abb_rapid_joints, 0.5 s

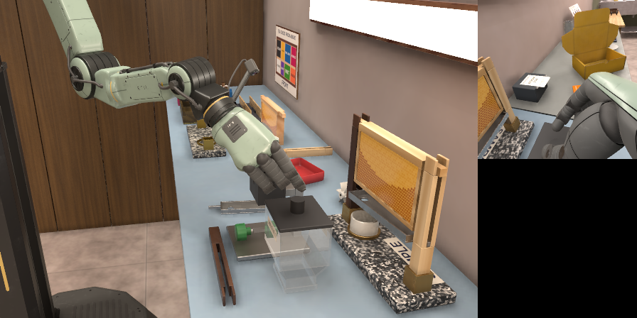R joints 59 24 79 5 -51 48, 512 -596 1011, 64 -4 -77, -8 -100 -1, 11, tips 20 35 148, 21 77 150, 8 52 89, -13 48 79. Torso joints 779. Camera 220 -1284 1348, 25 89 -37, 96 -27 -1
MoveAbsJ [58.9,23.9,79.0,5.4,-51.4,48.3], vmax, fine, tool0;
g_MoveTo 10.7;
Set_thumb [19.8,34.9,148.3];
Set_index [21.2,77.3,150.0];
Set_middle [7.6,52.1,89.1];
Set_ring [-13.2,48.5,79.0];
Set_torso [778.8];

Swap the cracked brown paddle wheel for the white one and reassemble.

MoveAbsJ [54.4,17.9,94.8,-1.7,-71.7,55.3], vmax, fine, tool0;
g_MoveTo 9.6;
Set_thumb [19.7,35.3,148.4];
Set_index [20.2,75.5,150.0];
Set_middle [8.6,52.2,89.6];
Set_ring [-13.2,48.6,79.4];
